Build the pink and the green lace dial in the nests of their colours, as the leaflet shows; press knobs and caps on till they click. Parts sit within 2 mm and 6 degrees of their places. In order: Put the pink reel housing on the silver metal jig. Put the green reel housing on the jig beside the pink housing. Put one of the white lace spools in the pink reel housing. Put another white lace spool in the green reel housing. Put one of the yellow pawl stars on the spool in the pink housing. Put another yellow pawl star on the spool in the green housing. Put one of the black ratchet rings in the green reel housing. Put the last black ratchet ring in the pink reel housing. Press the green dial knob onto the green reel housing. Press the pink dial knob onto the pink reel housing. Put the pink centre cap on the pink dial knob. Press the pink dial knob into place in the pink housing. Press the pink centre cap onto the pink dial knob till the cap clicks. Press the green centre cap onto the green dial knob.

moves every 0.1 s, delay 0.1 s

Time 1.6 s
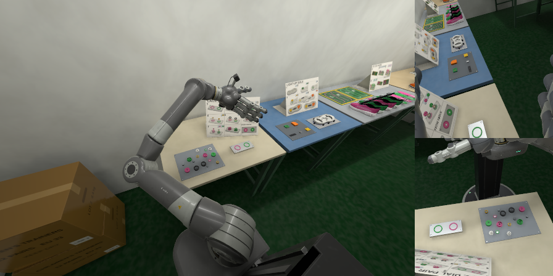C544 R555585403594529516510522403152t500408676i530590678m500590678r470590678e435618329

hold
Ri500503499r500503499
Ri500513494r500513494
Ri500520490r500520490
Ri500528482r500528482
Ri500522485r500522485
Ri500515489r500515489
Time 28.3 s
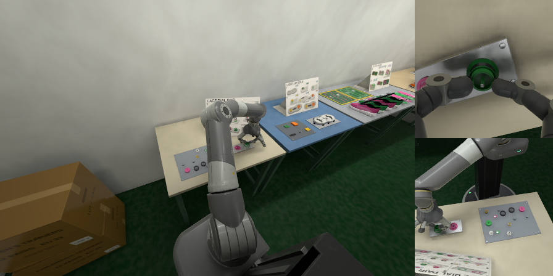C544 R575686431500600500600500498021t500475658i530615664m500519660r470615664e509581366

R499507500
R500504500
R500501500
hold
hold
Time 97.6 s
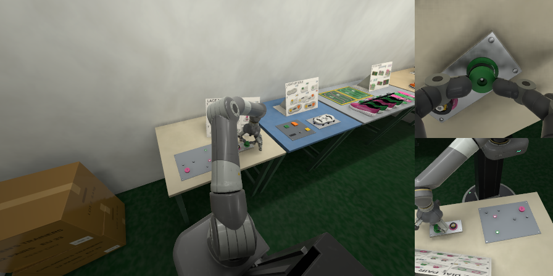C544 R575685431500600500594500466023t500474658i530595676m500520660r470595676e515575364

R500510500
R500511500
R500512500
hold
R500510499
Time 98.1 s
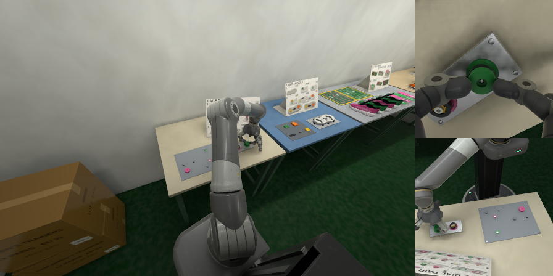C544 R575686432500600501594500466024t500473657i530595676m500520659r470595676e516576365

R499506499
R499502499
R500499500
R500497500
hold
Ri500499500m500487494
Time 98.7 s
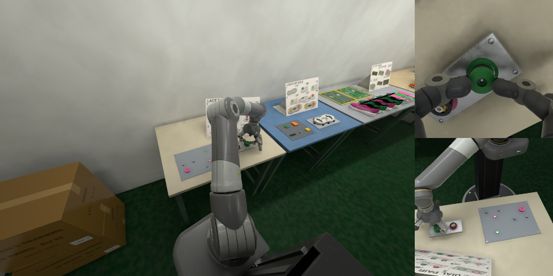C544 R575685431500600500594500466023t500474658i530595676m500520660r470595676e515575364

R500499500
hold
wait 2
R500501500t500504498m500493497
R500501499t500500499m500499500
Rt500498500m500502500
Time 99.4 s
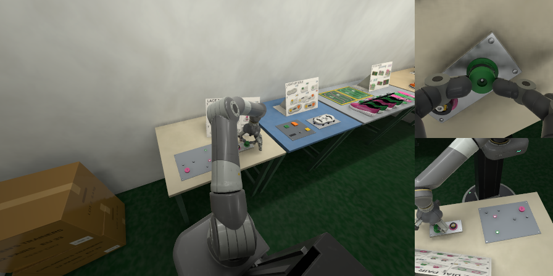C544 R575685431500600500594500466023t500474658i530594676m500520660r470595676e515575364

R499498500t500497500m500503500
R499494500t500495500m500505500
R499489499501500500500t500495500i500513494m500508500r500512494
R494484496505500498500t500497500i500520489r500520489e486484489
R486481492509499496500t500499500i500523486r500520488
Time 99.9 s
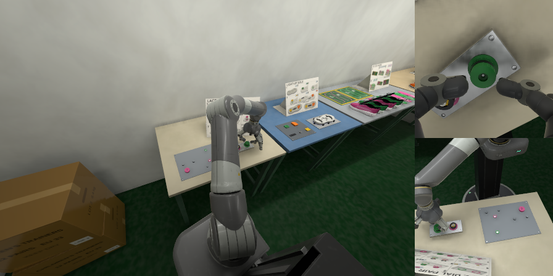C544 R575682431500600502594500465033t500469658i530600674m500526661r470601674e515573362

R474482486512499495500r500516489
R466485481515499495500i500512491r500511491
R459489477516499494500i500507494m500500499r500508493
R455491475516500494500r500505496
R455494476515500495500i500503497
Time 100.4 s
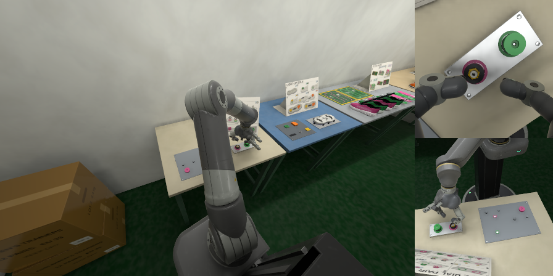C544 R555672421511594532595500467037t500469658i530623659m500529660r470623658e498548337

R458496477514500495500r500501499
R460497477509500496500
R458497476503499498500
R455498478499498500500r500504496e485491473
R456499479r500505496e484493475
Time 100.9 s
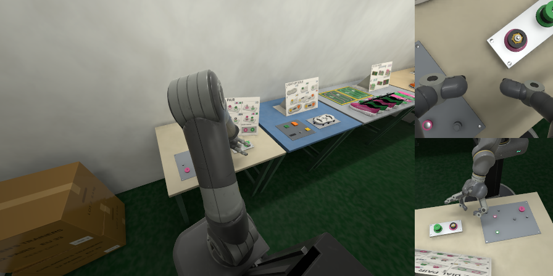C544 R533670409515588545595500468037t500469658i530625657m500529660r470620661e496537319

R457500478498499501500e482496476
R455501478e480498476
R455502478498499500500r500501499e479499476
R455503477498498500500e480501475
R454504477e479503474
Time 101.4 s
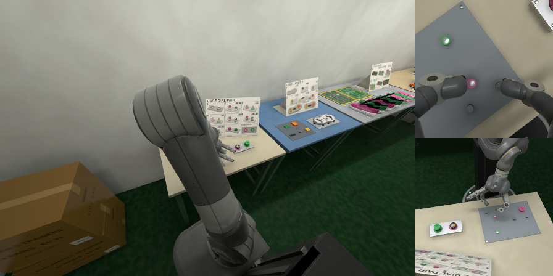C544 R505671395513590542596500471037t500469658i530625657m500529660r470625657e483535302

R453504477499499501500e475505474
R454506477496499501500e475506477
R454508477491499502500e482507486
R457510480487499504500e489506497
R462511483484499505500e493505510
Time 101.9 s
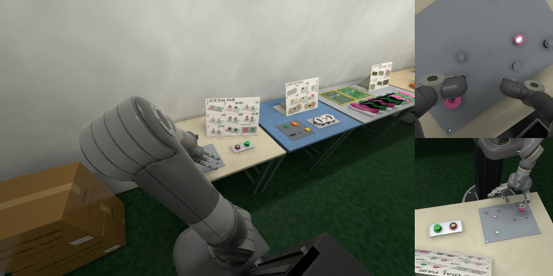C544 R480675382510594532596499472037t500469658i530625657m500529660r470625657e472538292

R469513486483499505500e495506521
R478516491482499506500e496508530
R487516496483499506500e498510534
R495513500487499505500e500509530
R499508501492499503500e501506522
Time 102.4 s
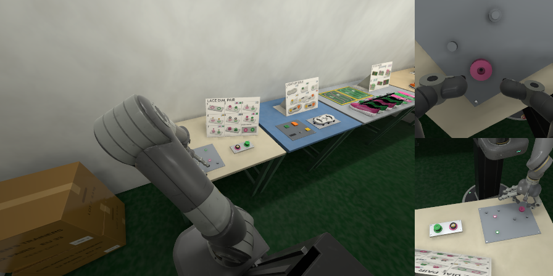C544 R469683377502600503596499474037t500469658i530625657m500529660r470625657e468544305

R500503501496500502500e502502512
hold
hold
hold
R500506500
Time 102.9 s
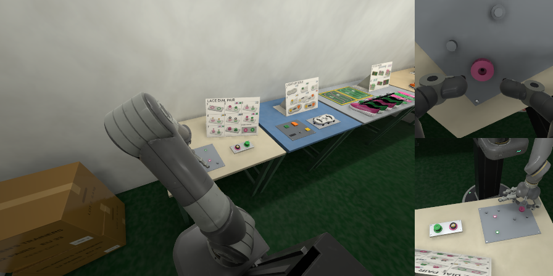C544 R469684377500600500596500474037t500469658i530625657m500529660r470625657e468544308

R500512500
R500514500
R500513499
R500510499
R500506500
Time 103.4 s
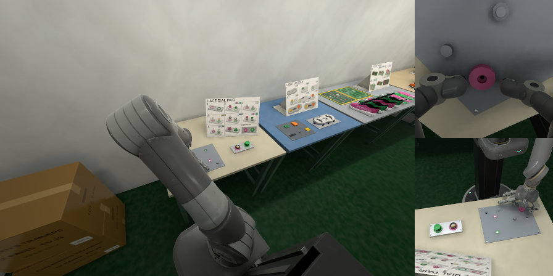C544 R469690377500600500596500474037t500469658i530625657m500529660r470625657e466547311

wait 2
R500500500
hold
Rt500504500m500496500
Rt500505500
Rm500496500
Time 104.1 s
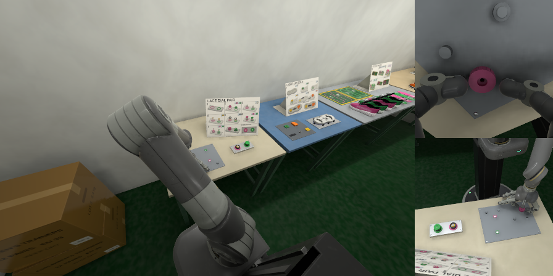C544 R469691377500600500596500474032t500471658i530625657m500526660r470625657e466548312

Rt500504500m500496500
Rm500496500
Rt500503500m500496500
Rt500503500m500496500
Rt500500499i500499501m500498499r500499501
Rt500503498i500494505m500493497r500496504
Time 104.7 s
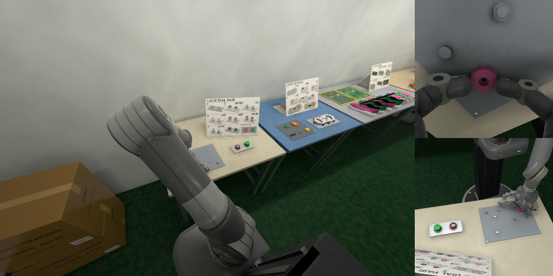C544 R469691377500600500596500474025t500475658i530625657m500523660r470625657e466548312

Rt500505496i500493506m500489494r500493506
R500499500i500492506r500491507
R500495500t500507497i500492506m500488495r500490508
R501489500i500492506r500493505
R504481502i500492505r500497502
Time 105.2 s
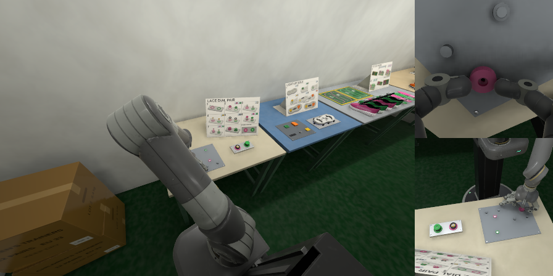C544 R469690377500600500596500474025t500474658i530615664m500522660r470611668e466547311

R509477505i500492505r500498501
R521478512i500492505r500497502
R532481518t500508496i500492505r500496503
R541485522i500492505r500495503
R545488524i500491504r500498501
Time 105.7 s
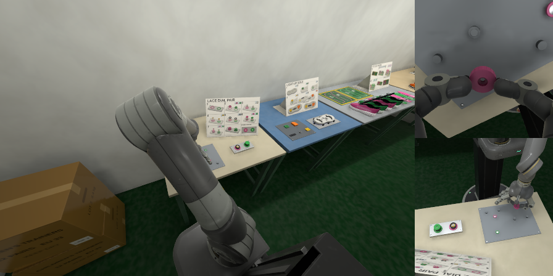C544 R482678384500600500596500474025t500474658i530602673m500522660r470606672e475542312

R547491525r500501499
R547493525i500495502r500499500
R547494525
R548495525r500496502
R548496525r500495502
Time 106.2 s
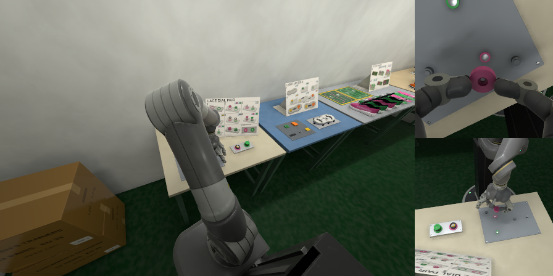C544 R509674398500600500597500474025t500474658i530595676m500522660r470603673e484544325

R547497525
R547498526r500496502
R547499525r500495502
R547500525
R547500525
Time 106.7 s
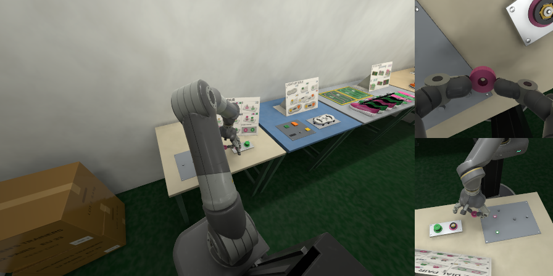C544 R536673413500600499597500474025t500474658i530595676m500522660r470595676e494551340

R543501523
R539502520
R532504517
R524505513
R513507507
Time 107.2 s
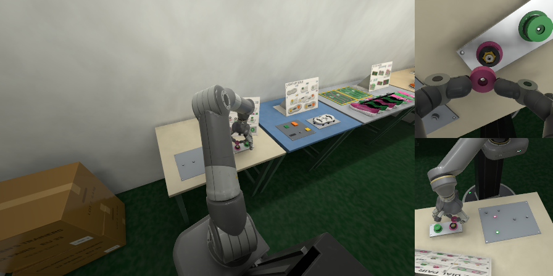C544 R555675423500600499597500474025t500474658i530595676m500522660r470595676e505560352

R504508502
R500505500
hold
hold
R499506500
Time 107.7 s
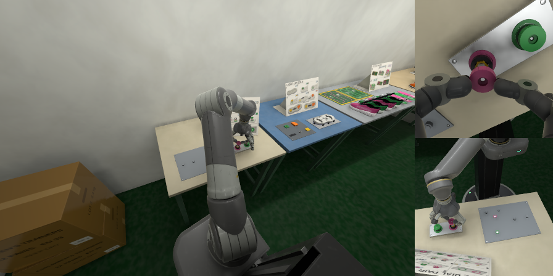C544 R557677424500600500596500474025t500474658i530595676m500522660r470595676e506561353

R498512500
R498514500
R499512500
R500510499
R500508500
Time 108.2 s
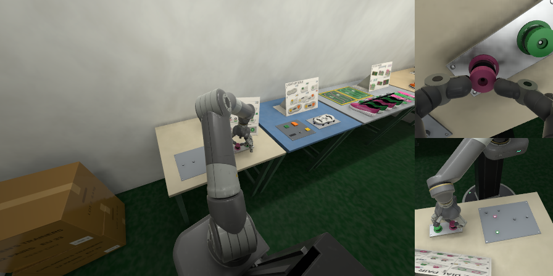C544 R556684424500600500596500474025t500474658i530595676m500522660r470595676e506564355

R500507500
R501507500
R500508500
R500510500
R500510499
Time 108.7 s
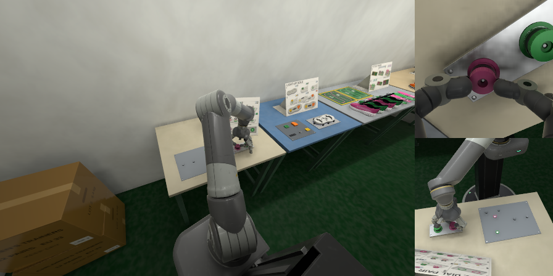C544 R556686424500600500596500474024t500474657i530595676m500521659r470594676e506565356

R500511499
R500511500
R500509499
R499505499
R499501499
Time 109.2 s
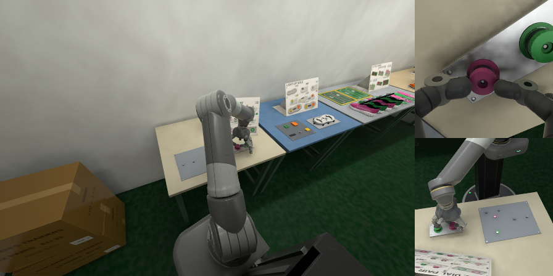C544 R556686424500600501596500474024t500474657i530595676m500521658r470594676e506565356

R500498500
R500497500
R500497500
hold
Rm500488494
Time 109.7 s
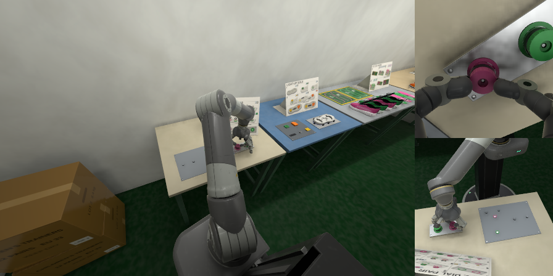C544 R556685424500600500596500474023t500475657i530595676m500521660r470594676e506564356

hold
Rt500505498m500491496
R500501499t500502499m500497499
Rt500499500m500501500
Rt500498500m500502500
R500498500500499500500t500497500m500503500
R500494500500496500500i500509496m500504500r500509496
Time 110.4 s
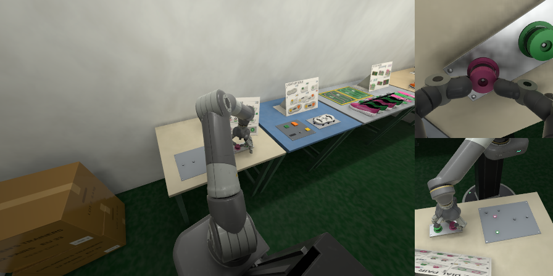C544 R556685424500600500597500474025t500474657i530595676m500522660r470594676e506564356

R499489499501493500500i500519490r500517491
R495482497505493499500i500520489r500517491
R489478493509493498500i500516489r500516489
R478478486513495498500i500511491r500515489
R468481481516497498500i500509493r500512491
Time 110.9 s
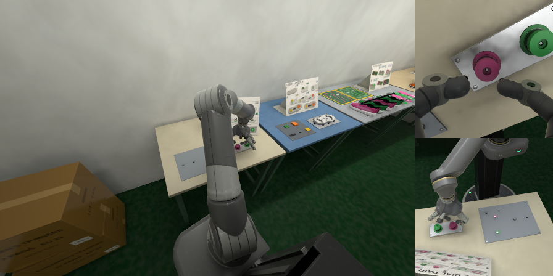C544 R553676422502599510599500486030t500472657i530616664m500526660r470614665e504551343

R460486477517497498500t500501500i500507494
R456491474517497498500r500502498
R459496476515497499500i500502498r500502498
R464500479512496499500
R469502482508497499500
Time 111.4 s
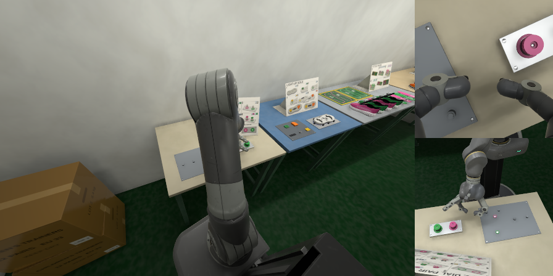C544 R531671410503591540600500492030t500472657i530624657m500526660r470622659e506534318

R475502486500498500500
R477503489494498501500e483501496
R478504491492498501500r500503497e483503499
R480505490491499500500e484504501
R476509487488498500500e479507506
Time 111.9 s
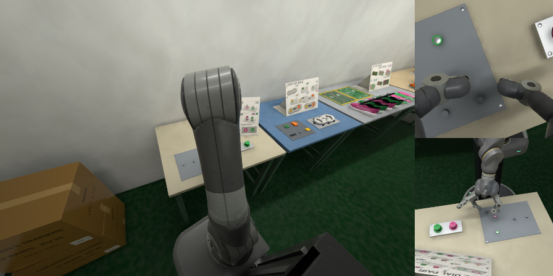C544 R518672403501592538600500496030t500473657i530624657m500526660r470622659e502533313

R471515487484497500500
R476519490482497500500
R485521494482497500500
R494517498485498501500
R499512501489499501500
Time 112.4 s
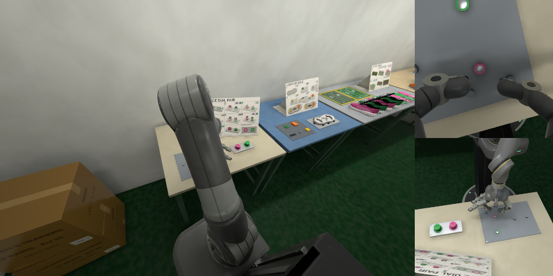C544 R505681396501599510600499501030t500473657i530624657m500526660r470622659e488541322

R500506501494499500500
hold
R500500499
hold
R500501500
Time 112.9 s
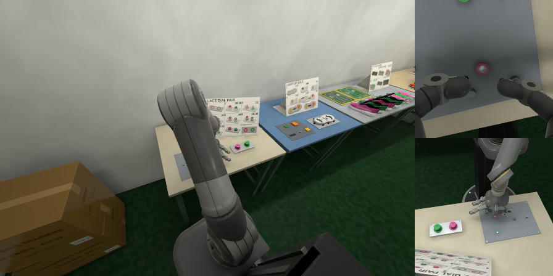C544 R505684396500600500600500502030t500473657i530624657m500526660r470622659e486545328

R500506501
R500512501
R500515501
R500514501
R500511500
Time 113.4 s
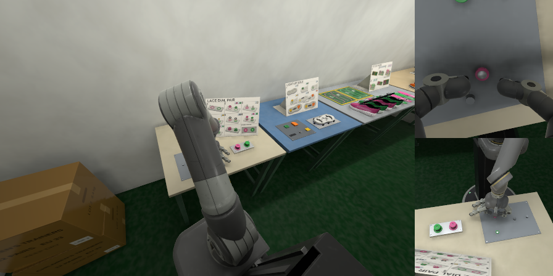C544 R505689397500600500600500502030t500473657i530624657m500526660r470622659e485548332

R500507500
R500503500
hold
hold
Rt500505500m500495500r500503497
hold
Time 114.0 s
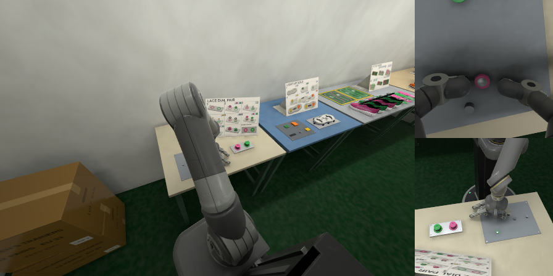C544 R505692397500600500600500502029t500473657i530624657m500525660r470622659e485549333

hold
Rt500503500m500495500r500503497
Rt500502500m500496500
Rt500503500m500495500
Rt500503500m500495500
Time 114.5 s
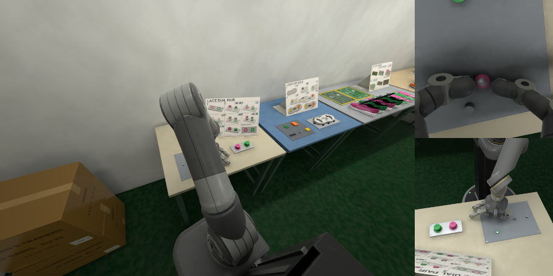C544 R505692397500600500600500502017t500478658i530624657m500518660r470621660e485549333

Rt500504500m500495500
Rt500504500m500495500
Rt500504500m500495500
Rt500500499i500498502m500498499r500503498
Ri500495504r500501499
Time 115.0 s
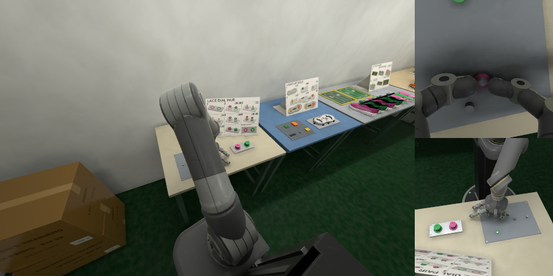C544 R505692397500600500600500502010t500480659i530624657m500514661r470621660e485549333

R500499500i500494505r500499500
R500493499i500493505r500497502
R501485500502502500500t500502499i500495504m500497499r500495504
R503477500507505500500i500496503r500495504
R509472503511506500500
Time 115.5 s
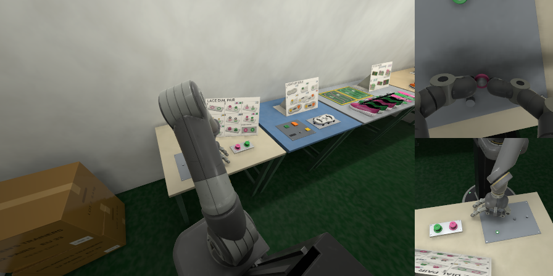C544 R505686397500600505600500498011t500480658i530616664m500514660r470617663e487545327

R519470508515505499500
R530473514517504499500
R539478518517504499500
R542484520516504499500
R540491520514504498500
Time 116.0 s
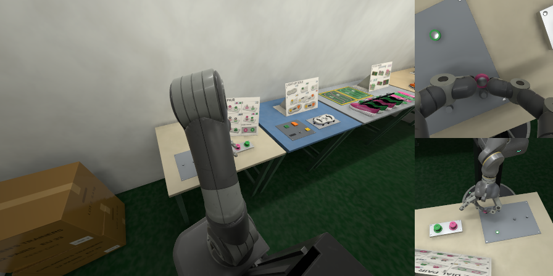C544 R522672405503594535599501490011t500480658i530615664m500514660r470615664e500535317

R538494519512505498500e522498505
R538497520503505500500e504507517
R540499523492504501500e490518532
R540503525486503502500e489527543
R540506523483503503500
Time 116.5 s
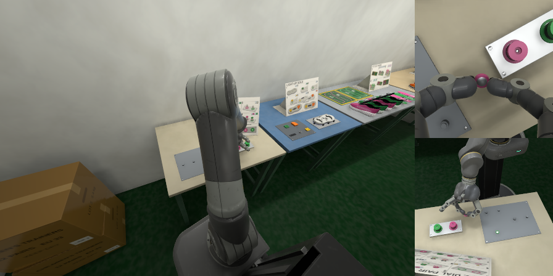C544 R545671417505595532598500482011t500480658i530615664m500514660r470615664e502542330

R535509519483504503500
R526513515483504503500
R515515510485503503500
R506513504489502503500
R501508500493501502500
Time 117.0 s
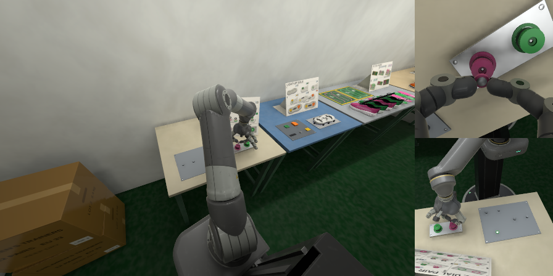C544 R557677424501600504597500476011t500480658i530615664m500514660r470615664e504558350

R499503500
R499501500
hold
hold
R500504499
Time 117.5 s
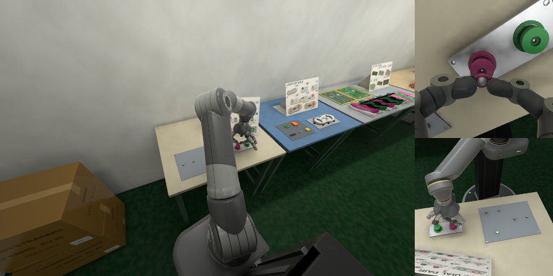C544 R557678424500600500597500475011t500480658i530615664m500514660r470615664e506562354

R500507499
R500509499
R500508499
R500507500
R499506500
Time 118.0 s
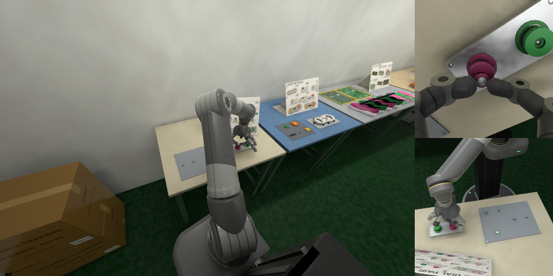C544 R557683423500600500597500476011t500480658i530615664m500514660r470615664e506563355

R499504500
hold
hold
Rt500501500m500499499
Rt500501500m500499500
